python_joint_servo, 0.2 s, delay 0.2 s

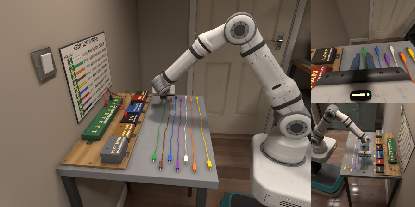R joints -3 30 105 -70 59 -55, 628 -149 897, 20 -80 -57, -97 -25 1, 19. Torso joints 364. Base. Camera 279 785 1350, 36 -81 -46, -92 -39 -4
arm.servo_j([-0.054, 0.532, 1.826, -1.226, 1.028, -0.952])
arm.gripper.move(0.019)
torso.move(0.364)
base.move(0.000, 0.000, 0.000)

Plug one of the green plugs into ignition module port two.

arm.servo_j([0.001, 0.572, 1.810, -1.273, 0.983, -0.938])
